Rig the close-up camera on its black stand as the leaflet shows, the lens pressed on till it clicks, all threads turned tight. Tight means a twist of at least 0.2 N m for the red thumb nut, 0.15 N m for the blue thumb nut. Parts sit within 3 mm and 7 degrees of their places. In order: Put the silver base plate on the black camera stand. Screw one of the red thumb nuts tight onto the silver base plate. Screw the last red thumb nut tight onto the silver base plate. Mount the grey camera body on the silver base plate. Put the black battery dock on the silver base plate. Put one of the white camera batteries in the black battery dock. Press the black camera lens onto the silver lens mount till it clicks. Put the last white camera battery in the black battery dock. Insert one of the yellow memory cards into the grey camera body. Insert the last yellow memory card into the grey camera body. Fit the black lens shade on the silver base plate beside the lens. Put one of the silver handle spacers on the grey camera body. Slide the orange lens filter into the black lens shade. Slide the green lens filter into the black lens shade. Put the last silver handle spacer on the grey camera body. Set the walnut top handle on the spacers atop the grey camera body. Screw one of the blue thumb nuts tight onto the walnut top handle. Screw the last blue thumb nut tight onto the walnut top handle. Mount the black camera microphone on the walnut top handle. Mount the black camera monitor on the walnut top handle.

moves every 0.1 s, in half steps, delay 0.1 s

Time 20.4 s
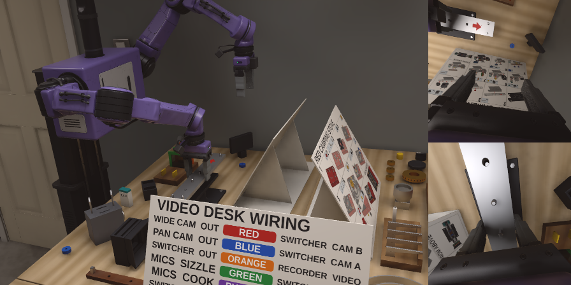C522 R470673582500600501408500539056e425585519 L517613625500600500539500592094e463533684

R500510500
hold
hold
hold
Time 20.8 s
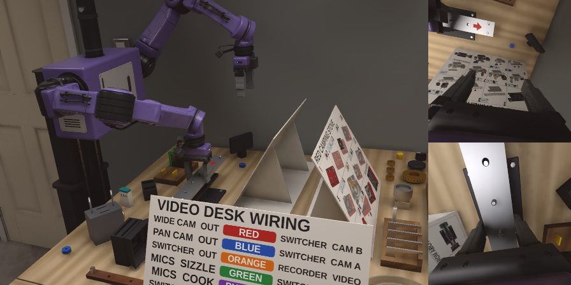C522 R470675582500600501408500539056e425586519 L517613625500600500539500592094e463533684

hold
R499506502e502514501
R499516502
R497522500
R498520499
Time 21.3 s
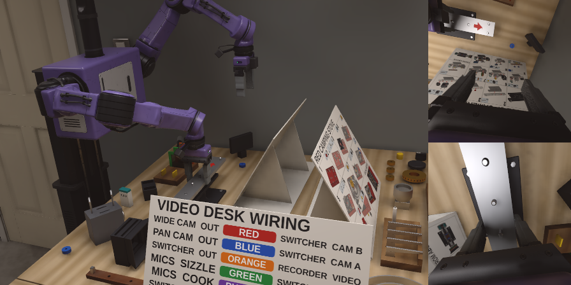C522 R470677582500600501408500539056e425587519 L517613625500600500539500592094e463533684

R498512499
hold
hold
hold
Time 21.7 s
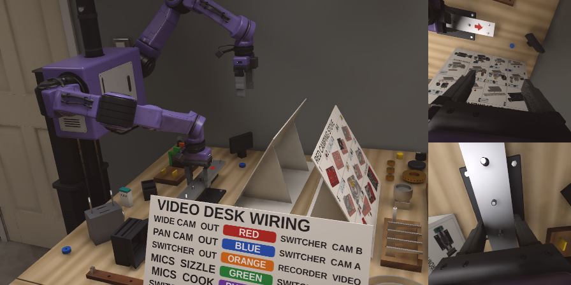C522 R470680582500600500408500539056e426589519 L517613625500600500539500592094e463533684

hold
R500500500500498500516
hold
hold
hold
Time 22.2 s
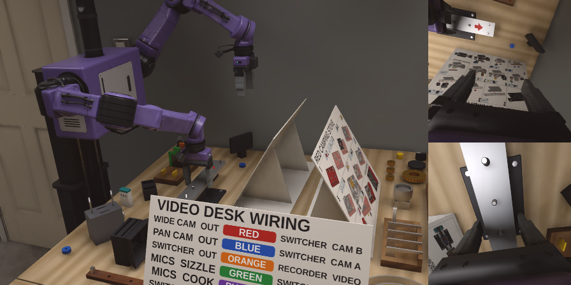C522 R470679582500600500408500538072e426589520 L517613625500600500539500592094e463533684

R499492502
R499474502
R501450496
R504430482500496500500e480462480
R513436454500486500500e471472469
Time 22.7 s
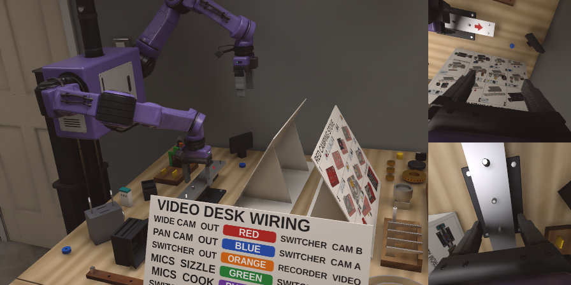C522 R470676582500600500408500538072e426587519 L517613625500600500539500592094e463533684

R521462418500472500500e456498453
R532490388500462500479
R536508369500458500500
R537514364500456500500
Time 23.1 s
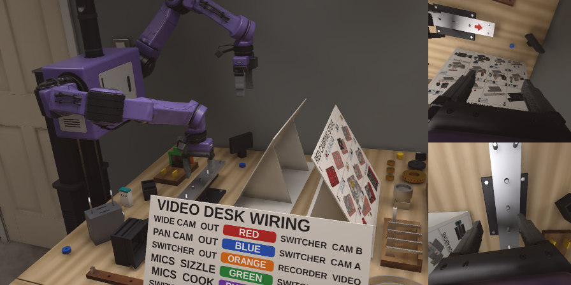C522 R474668568500600501403500523052e417585511 L517613625500600500539500592094e463533684

R537514364499456502500e457528464
R536514366497454500500
R536512366498454499500
R537514364498454499500
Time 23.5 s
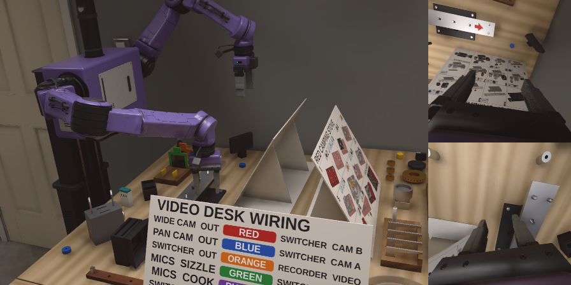C522 R479670548499600501400499501051e412589506 L517613625500600500539500592094e463533684

R537514364498454499500
R539514365498454499500e491526495
R539512365498456499500e497530500
R539512365498456499500
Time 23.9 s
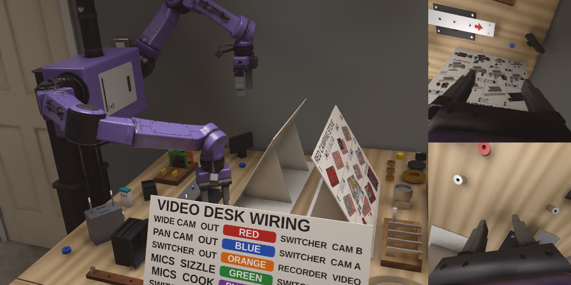C522 R486673523500600500404500471051e408593504 L517613625500600500539500592094e463533684

R538514367498456499500
R536516376498458499500
R532522391498462499500
R523532419498472499500
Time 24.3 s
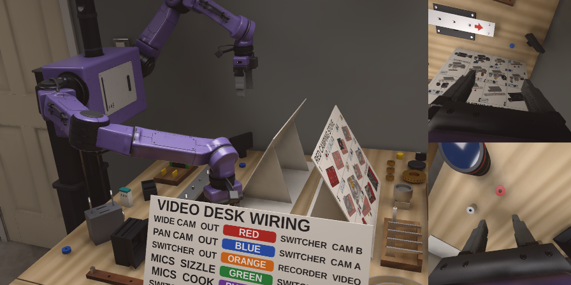C522 R492676501499600500414500449051e412598507 L517613625500600500539500592094e463533684

R516540454
R508540481
R504526498498498499500
hold
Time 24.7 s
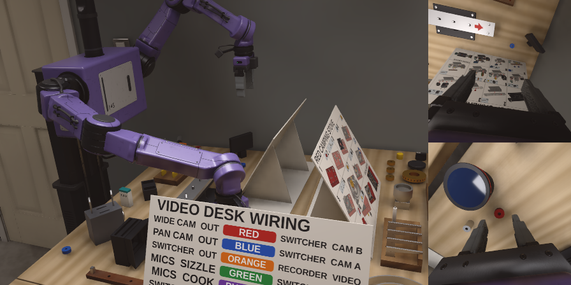C522 R494682493499600500419500441051e416602511 L517613625500600500539500592094e463533684

hold
hold
R500500500
R500502500
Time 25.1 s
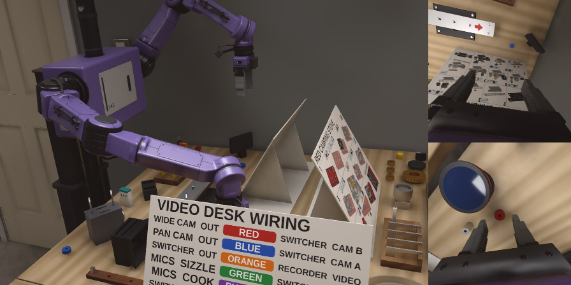C522 R494682493500600500420500441051e416602511 L517613625500600500539500592094e463533684

R500518500
R500536500
R499550502501498498500e507532513
R500552500e508534516
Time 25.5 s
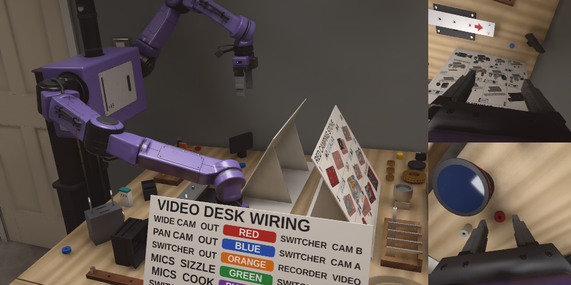C522 R494687493500600500420500440051e417604513 L517613625500600500539500592094e463533684

R500544500
R500532500500500500500
R500518500
hold
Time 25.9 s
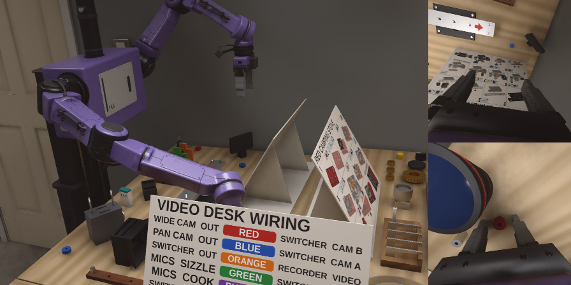C522 R494693493500600500420500440051e419609515 L517613625500600500539500592094e463533684

hold
R500500500
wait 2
R500500500500500500460
R500500500500500500460
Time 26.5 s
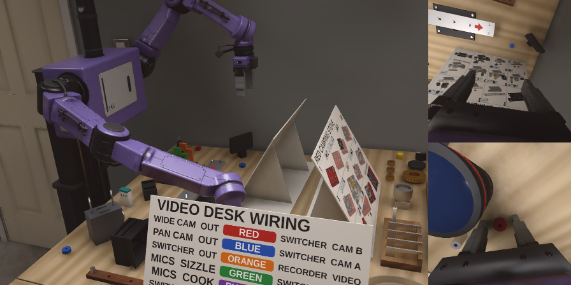C522 R494694493500600500420500440051e419609516 L517613625500600500539500592094e463533684

R500500500500500500460
R499500502500500500490
R499486502500500500490
R500462500500500500490
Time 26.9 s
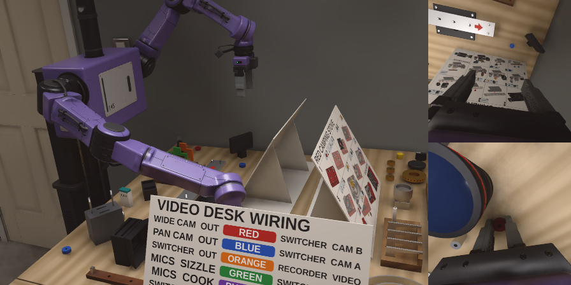C522 R494694493500600500420500440026e419609515 L517613625500600500539500592094e463533684

R491440518500488500500
R474432550500468500500
R454438586500448500500e431456436
R441448606500436500500e432468444
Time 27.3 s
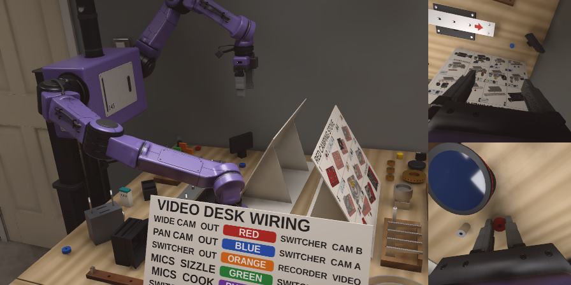C522 R493686496500600500424500435026e415603510 L517613625500600500539500592094e463533684

R436454618502430501500
R435458619500426503500
R435460622500424503500
R437462620500424503500
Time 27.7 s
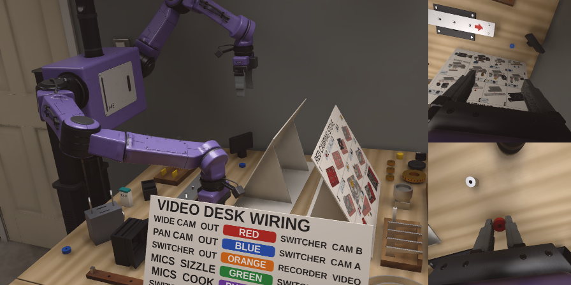C522 R483678514501600499453500412026e404598502 L517613625500600500539500592094e463533684

R437462620502426501500e477486487
R437460620502426501500e488488493
R435460619500426503500e497490498
R437460620500426503500e504490501
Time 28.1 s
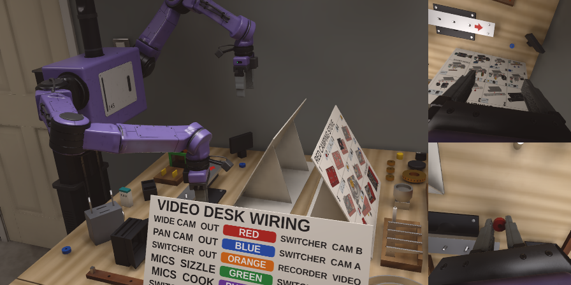C522 R473671534501600500494500400026e399595499 L517613625500600500539500592094e463533684

R440470613500430503500e514492505
R450482600502438501500e517498508
R462504575500454500500e518506509
R477526543502472501500e514516508
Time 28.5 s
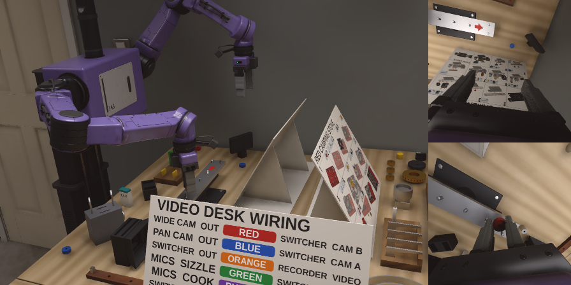C522 R463666554500600500537499407026e401594500 L517613625500600500539500592094e463533684

R489534517e506520505
R496524505
hold
hold
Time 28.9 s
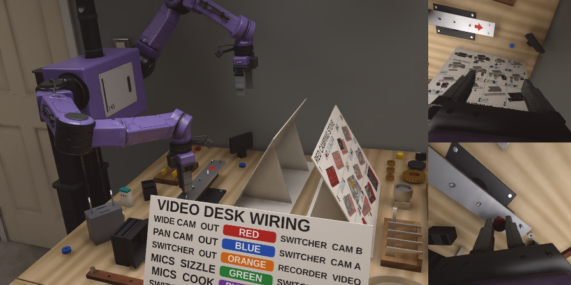C522 R461670558500600500545500411026e402596501 L517613625500600500539500592094e463533684

hold
R500506503498500499500
R500514503
R500520503
